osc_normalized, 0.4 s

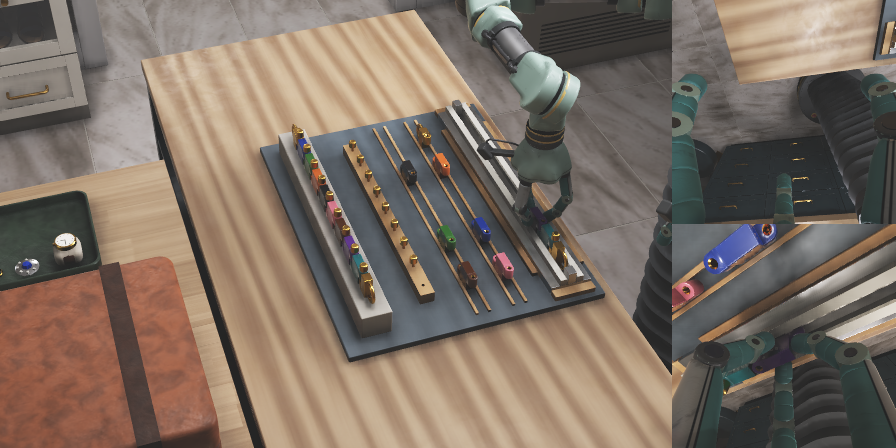R 395 -235 938, 1 3 -100, -99 -14 -2, 20, tips 0 -19 147, 14 8 146, -17 9 147. L 520 153 1175, 0 0 -100, 0 -100 0, 142, tips 0 82 147, 71 -41 147, -71 -41 147. Base. Camera 1487 592 2136, -46 -57 -67, -77 64 -2

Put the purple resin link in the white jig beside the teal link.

[0.000, 0.003, 0.140, 0.000, 0.000, 0.000, 0.66, 0.000, 0.007, -0.006, 0.018, 0.010, 0.002, 0.008, 0.000, -0.006, 0.000, 0.000, 0.000, 0.000, 0.000, 0.000, -1.00, 0.000, 0.000, 0.000, 0.000, 0.000, 0.000, 0.000, 0.000, 0.000, 0.000, 0.000, 0.000]
